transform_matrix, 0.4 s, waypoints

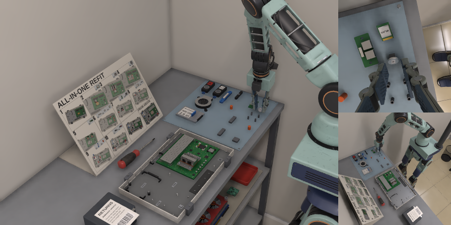R 381 -295 36, 1 -17 -98, -100 -3 0, 26. Base. Camera -136 1072 1077, 47 -65 -60, -83 -56 -3
matrix: 0.025 -1.000 0.005 0.381 -0.985 -0.026 -0.173 -0.295 0.173 -0.001 -0.985 0.036; gripper: 0.026
base: 0.000 0.000 0.000

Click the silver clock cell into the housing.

matrix: 0.037 -0.999 0.007 0.380 -0.982 -0.038 -0.187 -0.295 0.187 0.000 -0.982 0.022
